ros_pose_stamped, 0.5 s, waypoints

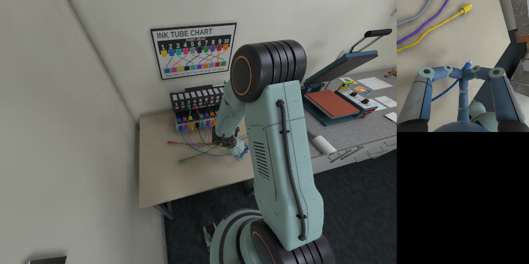R 351 -146 896, -5 -63 -78, -90 -31 30, 1, tips 0 -10 132, 5 3 130, -8 6 132. Base. Head -14 52. Camera 42 191 1556, 60 -15 -78, -25 -97 0
pose: {position: {x: 0.3506, y: -0.1455, z: 0.8955}, orientation: {x: 0.793, y: -0.510, z: 0.159, w: 0.294}}
gripper: {position: 0.0012}
thumb: {thumb_x: 0.0000, thumb_y: -0.0096, thumb_z: 0.1320}
index: {index_x: 0.0049, index_y: 0.0030, index_z: 0.1298}
middle: {middle_x: -0.0083, middle_y: 0.0064, middle_z: 0.1320}
base: {forward: 0.0000, left: 0.0000, turn_left: 0.000}
head: {pan: -0.251, tilt: 0.899}

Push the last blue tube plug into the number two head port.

pose: {position: {x: 0.4137, y: -0.0606, z: 0.9819}, orientation: {x: 0.892, y: -0.266, z: 0.251, w: 0.265}}
gripper: {position: 0.0000}
thumb: {thumb_x: 0.0000, thumb_y: -0.0030, thumb_z: 0.1277}
index: {index_x: -0.0021, index_y: -0.0010, index_z: 0.1248}
middle: {middle_x: 0.0005, middle_y: 0.0001, middle_z: 0.1248}
base: {forward: 0.0002, left: 0.0000, turn_left: 0.000}
